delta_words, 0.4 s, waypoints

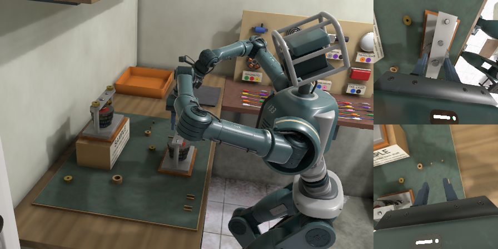R 16 635 1486, -51 85 9, 16 -1 99, 36. L 25 659 1236, 0 100 0, 99 0 -14, 42. Base. Camera 825, 4 46 89, 100 -8 0

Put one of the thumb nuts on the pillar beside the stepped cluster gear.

R right 3 up 13 near 47 ccw 15 tipright 8 L left 61 up 40 near 27 tipaway 7 ccw 11 B500500500
